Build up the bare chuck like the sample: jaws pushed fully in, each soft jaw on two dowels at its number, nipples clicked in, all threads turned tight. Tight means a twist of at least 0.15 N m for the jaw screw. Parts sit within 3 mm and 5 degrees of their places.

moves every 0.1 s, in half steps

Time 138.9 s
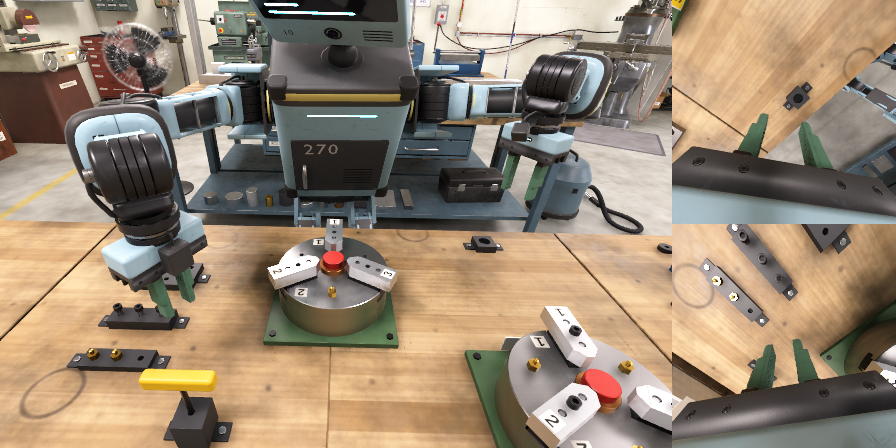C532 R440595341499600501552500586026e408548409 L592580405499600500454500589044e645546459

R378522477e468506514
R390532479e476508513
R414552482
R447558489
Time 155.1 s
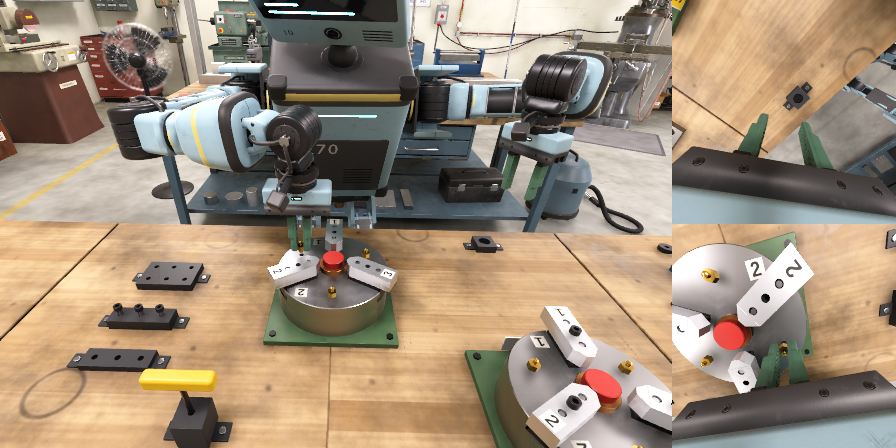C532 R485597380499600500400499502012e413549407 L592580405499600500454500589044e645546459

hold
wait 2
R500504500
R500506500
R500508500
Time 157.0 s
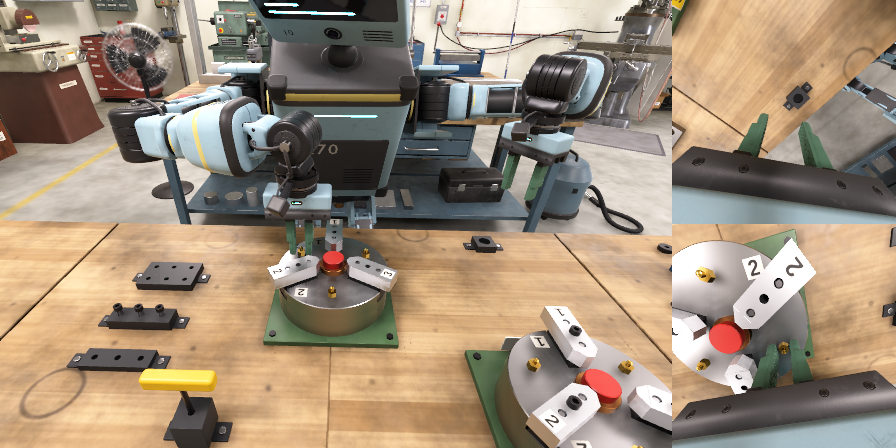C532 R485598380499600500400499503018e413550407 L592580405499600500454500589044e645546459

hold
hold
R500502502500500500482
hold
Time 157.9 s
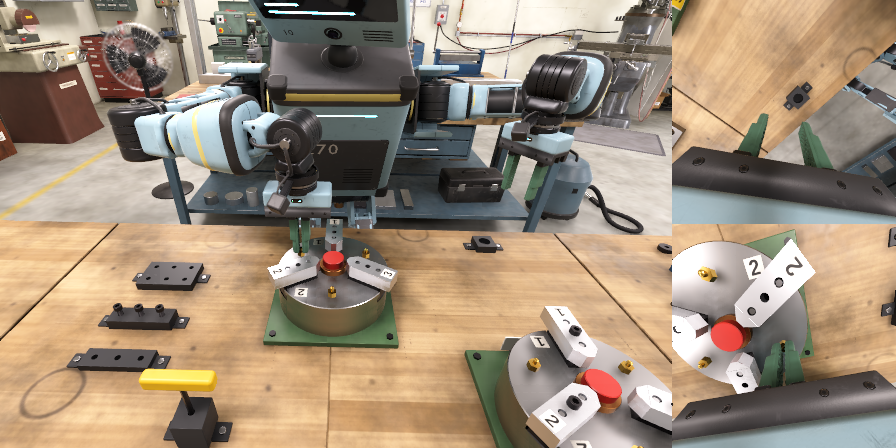C532 R485598380499600499400499503006e413550407 L593580405499600500454500589044e645546459

R500524500
R500532500
R498532500
R500528498
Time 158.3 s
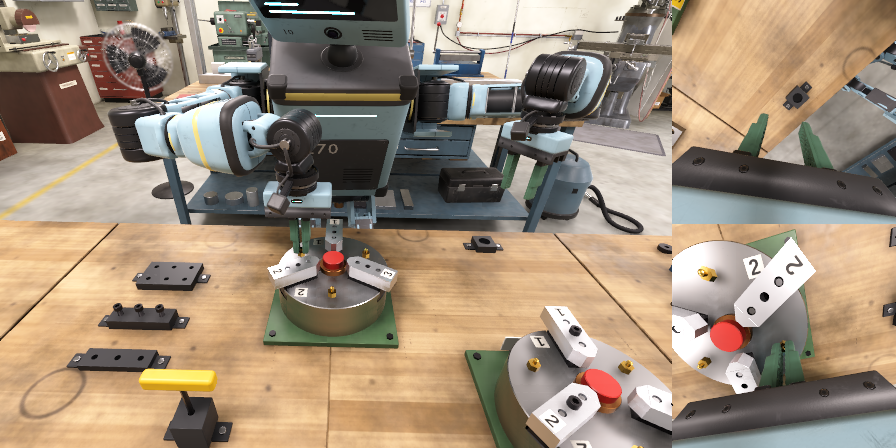C532 R485598380500600499400500503006e412551407 L592580406499600500454500589044e645546459

R500518500
R500508500
R500500500
R500494498e498488502
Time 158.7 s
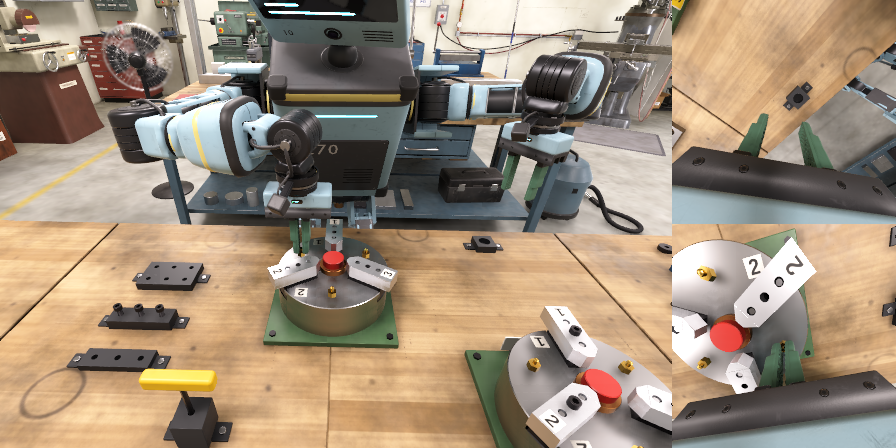C532 R485598380499600500400499503006e413551407 L593580405499600500454500589044e645546459

R500492498e498488502
hold
hold
R500492498500500500512
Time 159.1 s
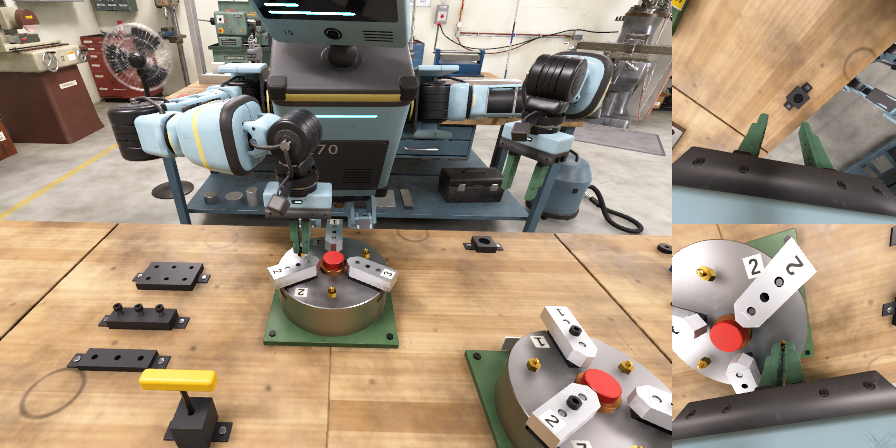C532 R485598380499600500400499503006e413550407 L593580405499600500454500589044e645546459

hold
hold
R500500502
R498494500
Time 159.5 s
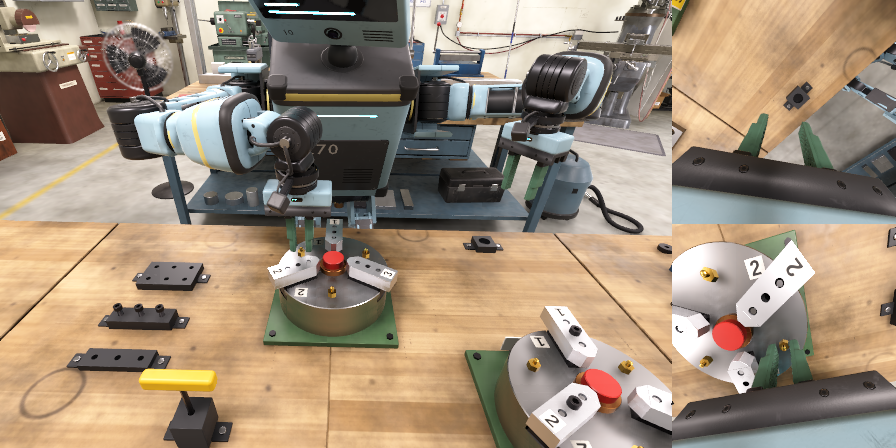C532 R485597380499600500400499503018e413549407 L592580405499600500454500589044e645546459

R498480500
R479478491498506500508
R444490478500516500500
R410504465500522500500
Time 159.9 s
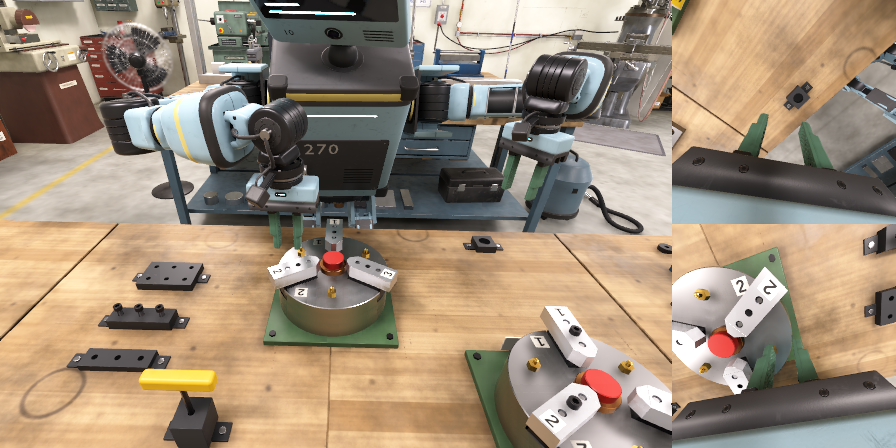C532 R477594377499600500401499510026e409548409 L593580405499600500454500589044e645546459

R393516457500526500500e435508531
R387522454500528500500e436506536
R387524454500528500500
R387524454500528500500
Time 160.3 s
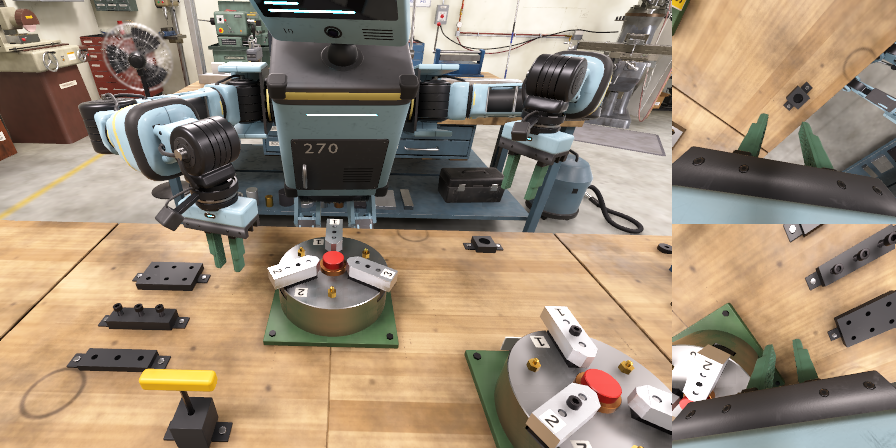C532 R452599367500600500405500531026e395550416 L593580405499600500454500589044e645545459

R385524454500530502500
R393520455500528502500
R403520460500524500500
R427522472500518500500e482504516
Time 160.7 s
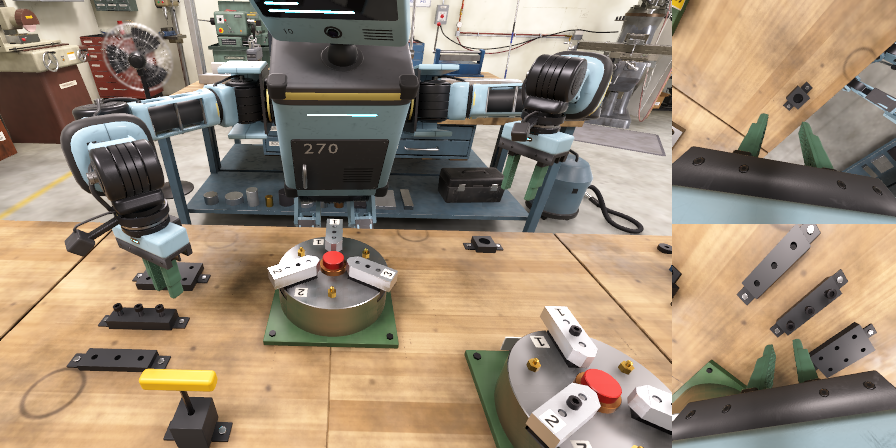C532 R431603358500600500412499548026e388554421 L592580405499600500454500589044e645545459

R460526484500510502500
R485518492
R496508497
hold
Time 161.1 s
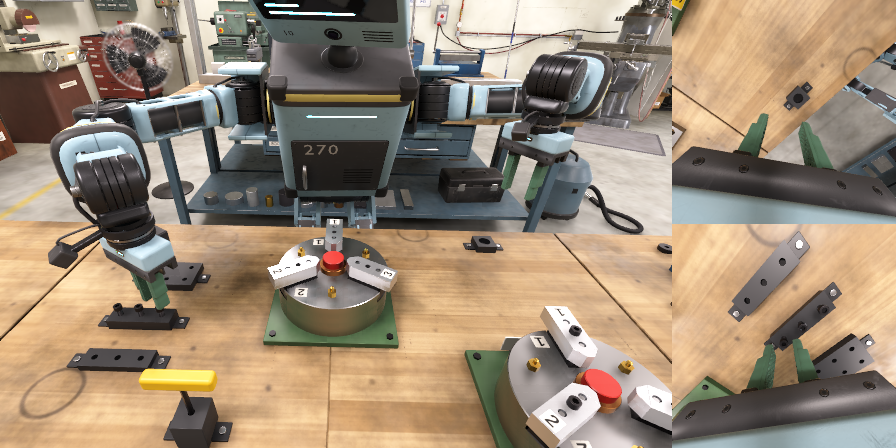C532 R426607356499600500414499552026e387554422 L593580405499600500453500589044e645546459

hold
hold
hold
R500510500
R502520500
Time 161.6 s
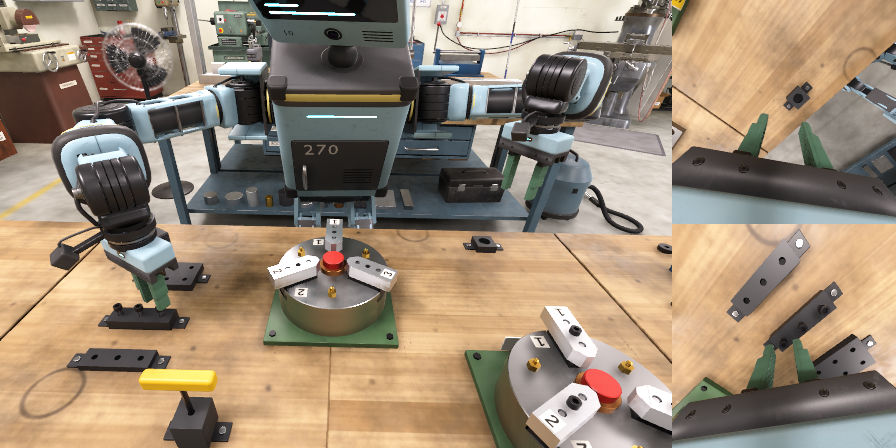C532 R426608356499600500414499552026e387555422 L593580405499600500454500589044e645546459

R502526500500502498500
R500524500
R498512500498500500500
R500504500
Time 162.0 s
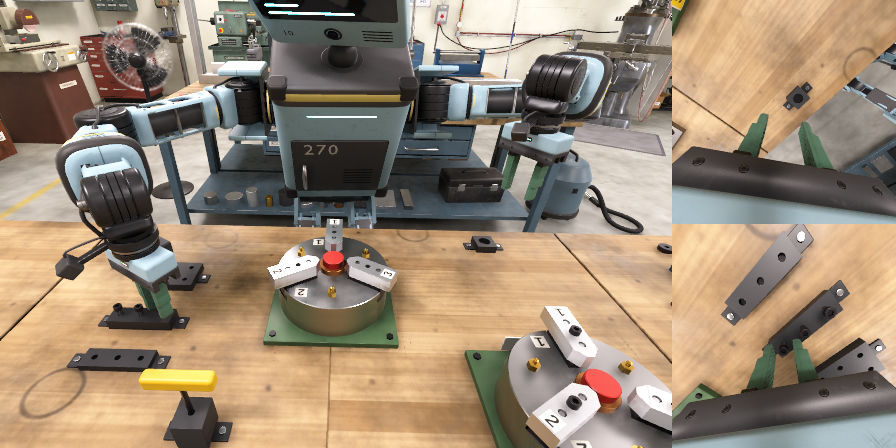C532 R426612356499600500415500552026e386557422 L592580405499600500454500589044e645546459

hold
hold
R500500500500500500474
hold
hold
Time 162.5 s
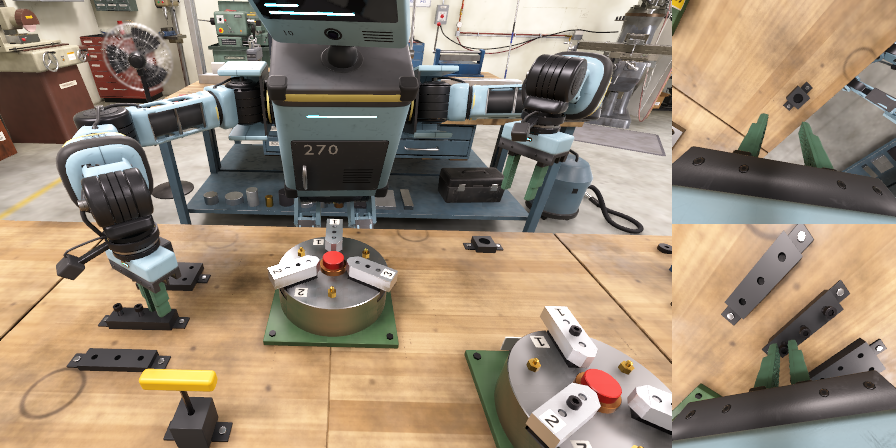C532 R426612356499600499415500552013e386557423 L592580405499600500454500589044e645546459

hold
hold
hold
R500486500
R500466500
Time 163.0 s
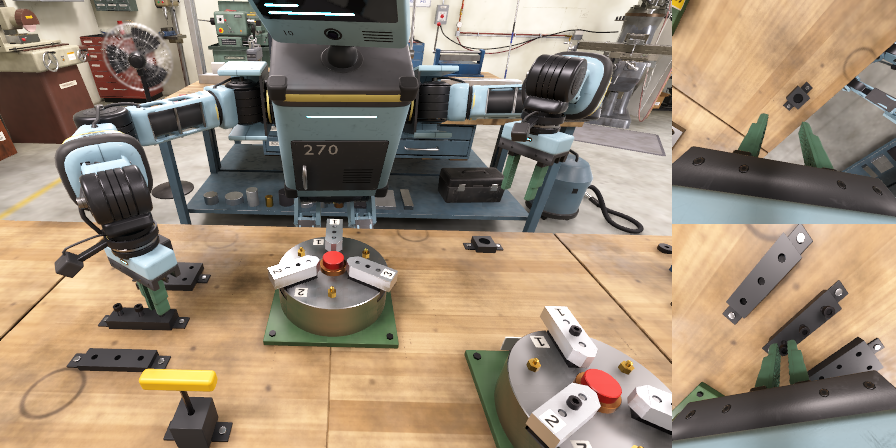C532 R426610356500600499415500552012e386557423 L592580405499600500454500589044e645546459

R502436500
R510414501502496500500
R538408503502486500500e523458483
R572418504500474500500e536456475
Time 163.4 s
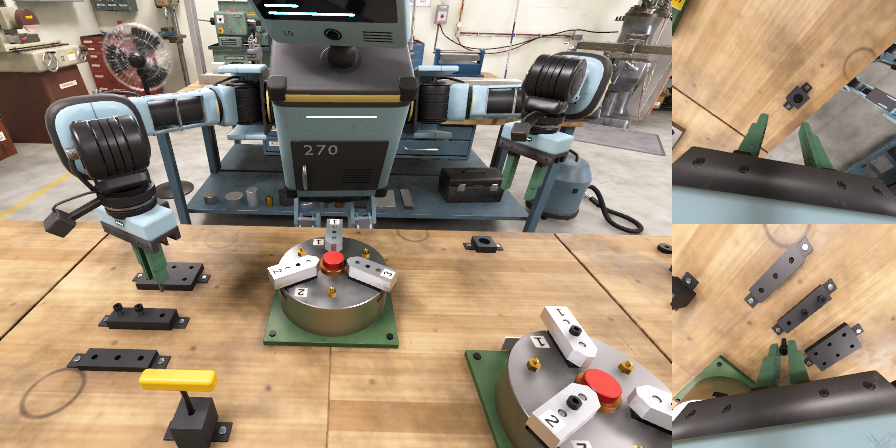C532 R432592356500600500411500546012e388550421 L592580405500600500454500589044e645546459

R600442506500464500500e549470466
R616468506500458500500e560480462
R624482507500456500500
R624480507500456500500
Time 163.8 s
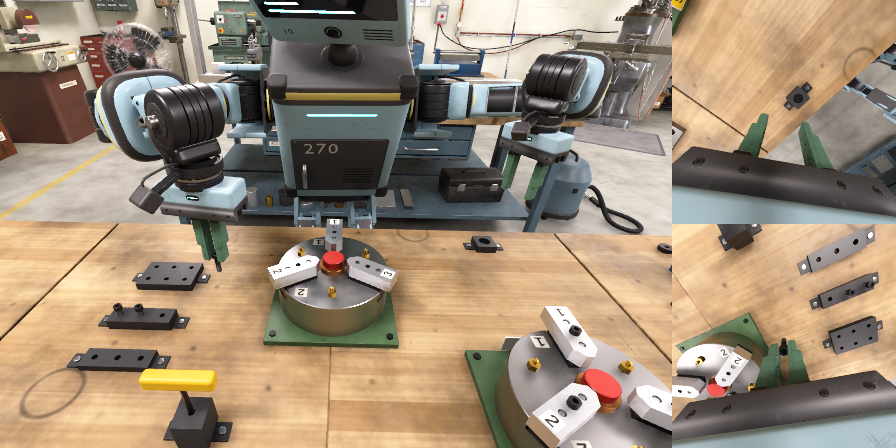C532 R457584358499600500401499515012e401544413 L592580405499600500454500589044e645545459

R624484509500454500500
R624482509500454500500e587484468
R622482509500456500500e593480473
R624480507500456498500e600484478
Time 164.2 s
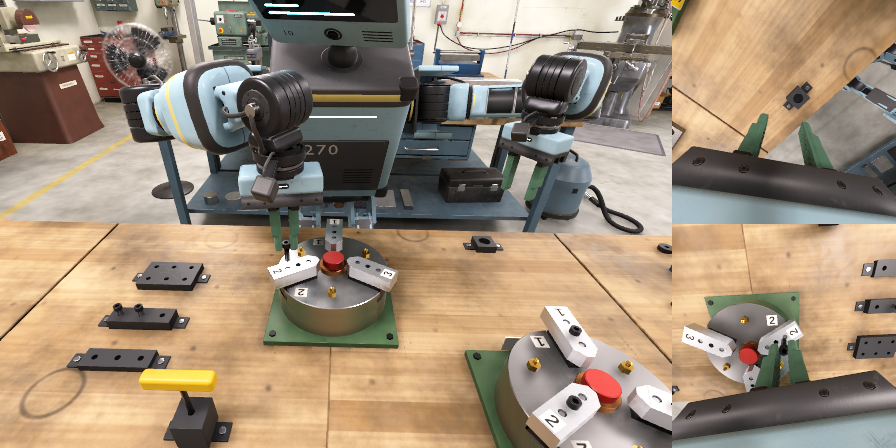C532 R485580360499600500402499480012e421541405 L593580405500600500454500589044e645546459

R624480507500456498500e605488484
R620484509498456500500e606486493
R606502507498460500500
R586520506500468500500
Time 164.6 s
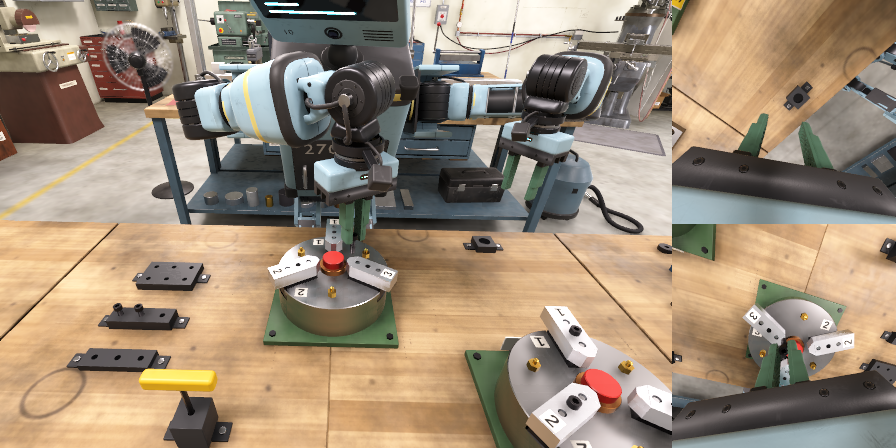C532 R510579362499600500413499451012e444539403 L593580405499600500454500589044e645546459

R550532503500482500500
R518530501
R500518500
R498506500
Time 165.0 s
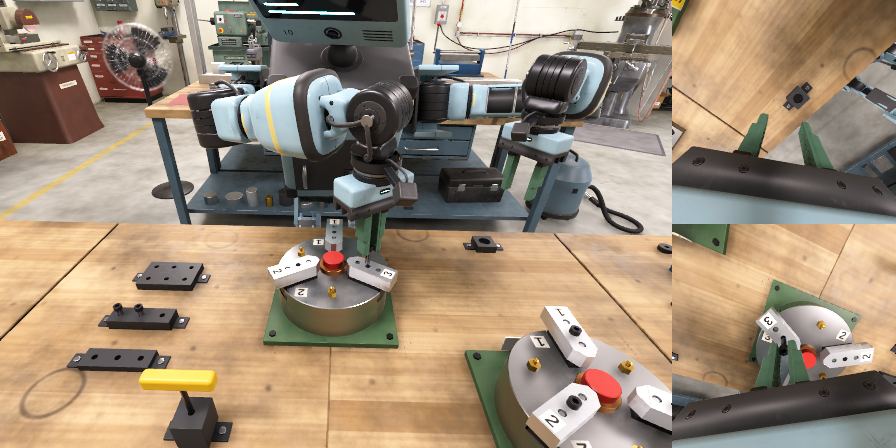C532 R514584362499600499416499446012e450542403 L592580405499600500454500589044e645546459

R500500500
hold
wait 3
R500502500
R500504500
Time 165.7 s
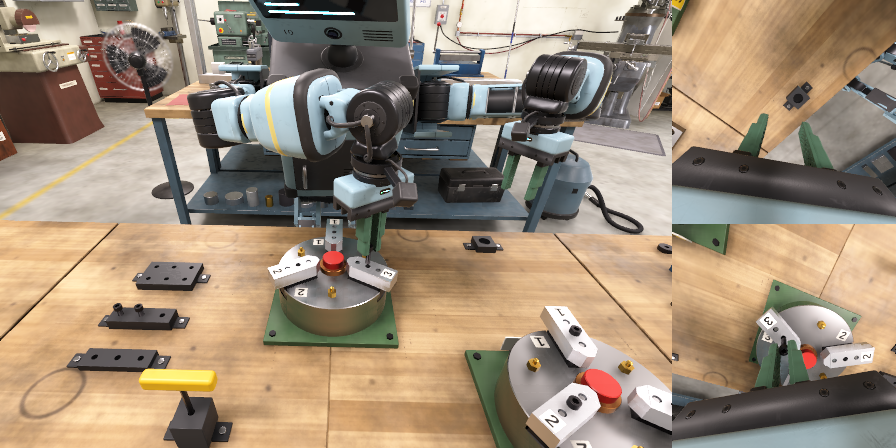C532 R514584362499600499416499446012e450542403 L593580405499600500454500589044e645546459

R500508500500498500500
R500510500
R500510500
R500510500
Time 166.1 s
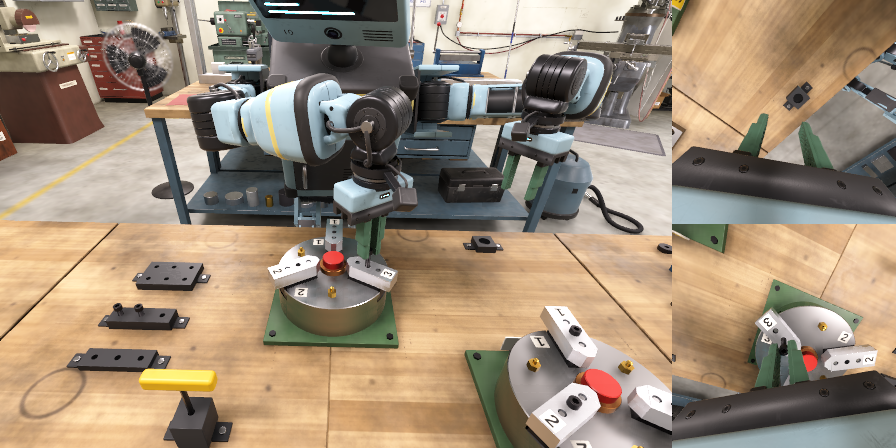C532 R514586362499600499416499446012e450544403 L593580405499600500454500589044e645546459

hold
hold
hold
R502510500
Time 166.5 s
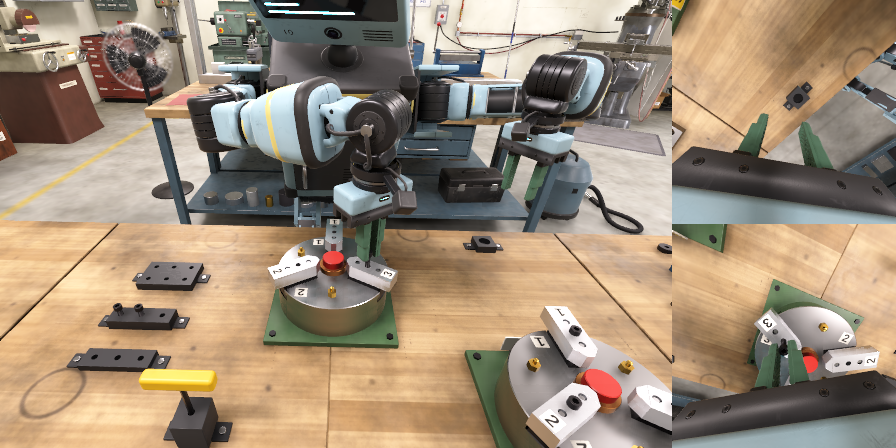C532 R514587362499600499416499446012e450544403 L593580405499600500454500589044e645546459

R502518500
R500522500
R500520500
R500512500
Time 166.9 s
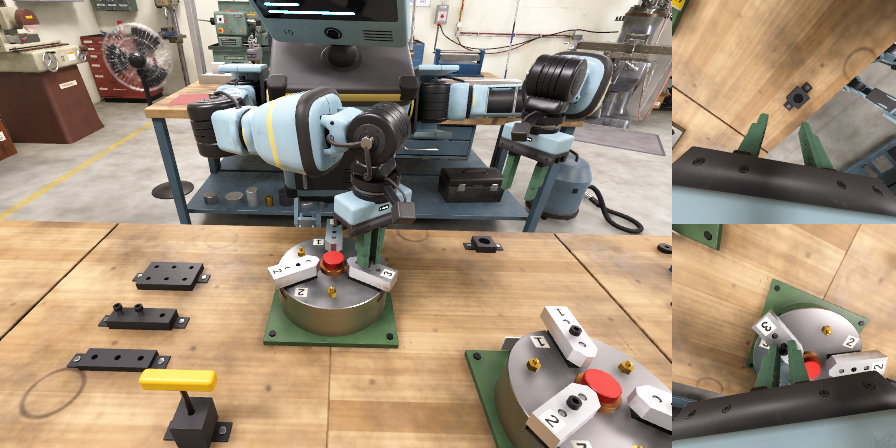C532 R514591362499600499416499446012e449547403 L592580405499600500454500589044e645546459

hold
hold
R502500500500550498500e498494500
R502500500498600498500
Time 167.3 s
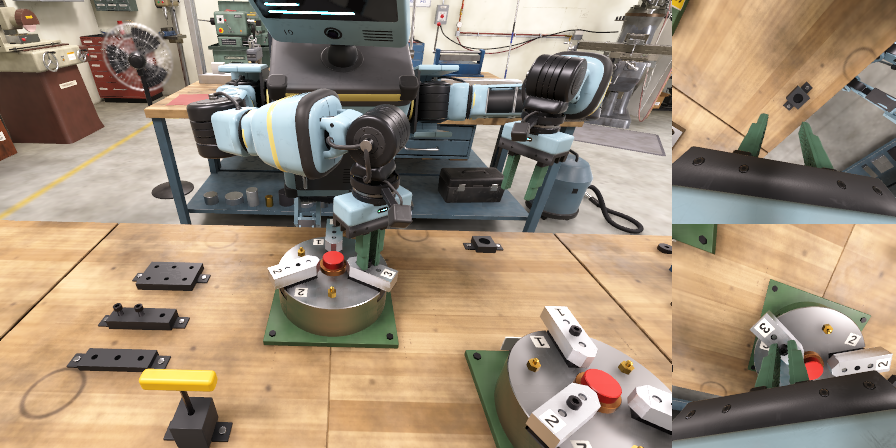C532 R514592362499600499409499459012e449546403 L592580405499600500454500589044e645546459

R502500500500614500500
R500500500500616500500e500498500
R500500500500616500500
R500500500500616500500e502492500
